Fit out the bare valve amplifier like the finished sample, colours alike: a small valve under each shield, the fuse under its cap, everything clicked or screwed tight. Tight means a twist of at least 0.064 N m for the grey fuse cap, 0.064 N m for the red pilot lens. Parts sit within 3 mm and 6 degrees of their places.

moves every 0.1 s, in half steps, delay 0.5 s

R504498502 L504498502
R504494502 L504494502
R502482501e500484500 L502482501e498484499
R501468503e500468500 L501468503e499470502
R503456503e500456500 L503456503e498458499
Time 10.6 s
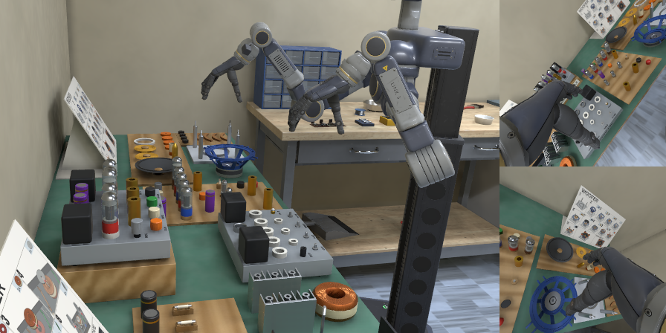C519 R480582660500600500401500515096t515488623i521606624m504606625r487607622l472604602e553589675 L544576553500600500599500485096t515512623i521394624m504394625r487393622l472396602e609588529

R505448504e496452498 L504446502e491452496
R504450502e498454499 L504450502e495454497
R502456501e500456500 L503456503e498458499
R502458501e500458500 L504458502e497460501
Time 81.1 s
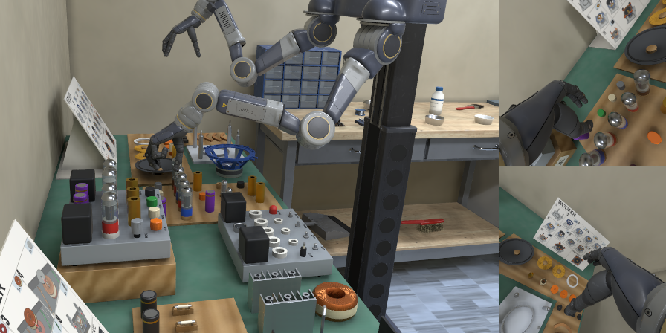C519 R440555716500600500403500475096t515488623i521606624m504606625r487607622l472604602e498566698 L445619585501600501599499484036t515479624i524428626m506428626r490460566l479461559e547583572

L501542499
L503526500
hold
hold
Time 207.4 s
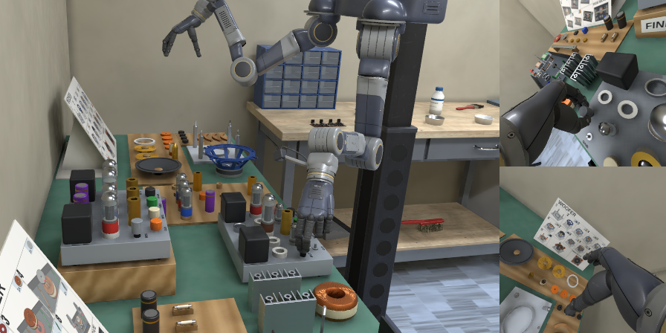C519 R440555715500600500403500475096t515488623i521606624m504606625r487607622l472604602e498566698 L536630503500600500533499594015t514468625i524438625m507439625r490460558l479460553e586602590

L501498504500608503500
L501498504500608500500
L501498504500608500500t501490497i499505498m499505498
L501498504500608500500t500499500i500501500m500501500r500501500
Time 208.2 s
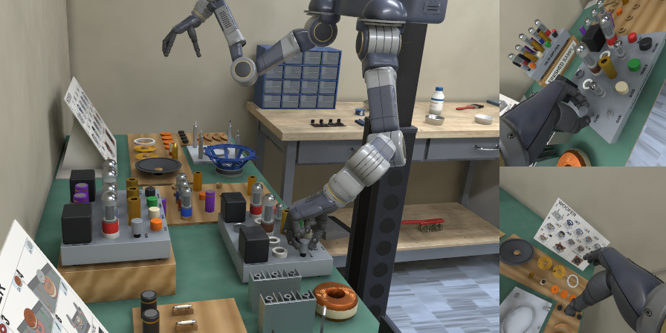C519 R440555715500600500403500475096t515488623i521606624m504606625r487607622l472604602e498566698 L536630503500600500593500462015t513468624i524439625m507439625r490457556l478458551e591588558

L503498503499390501500i500496500r500501504l500501503
L501498501500390500500t501502500
L500498500500390500500r500501506l501501505
L499498501500392500500r500501505
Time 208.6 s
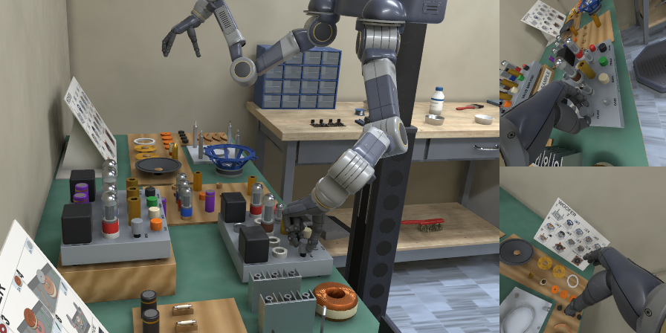C519 R440556715500600500403500475096t515488623i521606624m504606625r487607622l472604602e498566698 L536630503501600500572499431019t513471625i524437625m507437625r490458556l478458551e588580549

L500498503500392500500t501499500r500501505l500500503
L501498501499394499500r500500502l500500502
L500498500499396499500r500500502l500500502e475510544
L500500500499396499500e465506524
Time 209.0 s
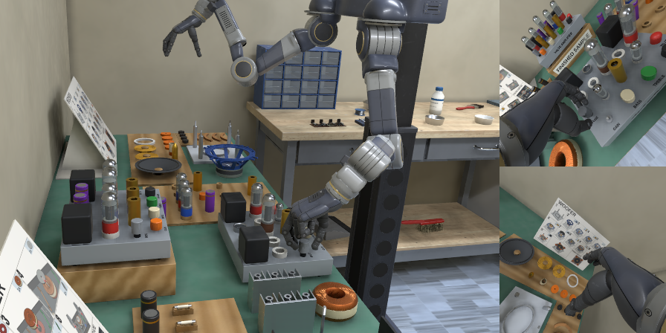C519 R440555715500600500403500475096t515488623i521606624m504606625r487607622l472604602e498566698 L537630503500600500600500506029t514475625i524432625m507431625r490459559l478460554e593595570

L500502500499396499500e459500505
L500500500499394499500l501501501
L499500501501392499500t500494500i500505500m500506500
L500498500501390499500
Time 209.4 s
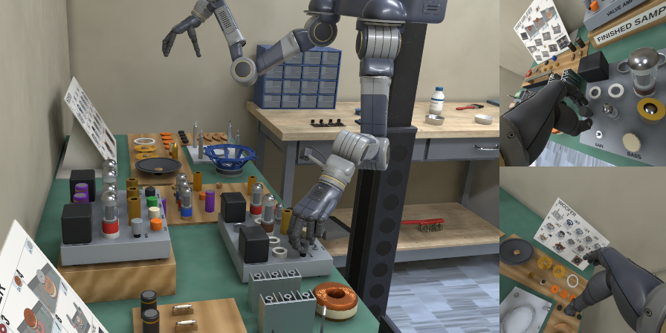C519 R440555715500600500403500475096t515488623i521606624m504606625r487607622l472604602e498566698 L537630503500600501563499578028t515475625i524432625m507431626r490460565l478460558e589601587

L500498500500404497500t500494500i500505500m500506500
L499498501500446497500t500499500i500506500m500506500
Lt501499499i500505500m500506500
L501498501501498499500t501496499i500502500m500501500
